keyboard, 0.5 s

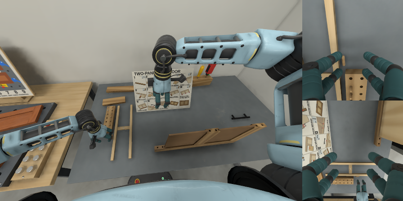R 40 358 294, 0 100 0, 12 0 -99, 56, tips 19 -36 131, 19 36 131, -19 36 131, -19 -36 131. L -275 606 203, 0 100 0, -100 0 -9, 38, tips 19 27 131, 19 -27 131, -19 -27 131, -19 27 131. Base. Camera 663, 0 78 63, 100 0 0

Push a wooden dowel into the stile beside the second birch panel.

L> d1 f16 s1
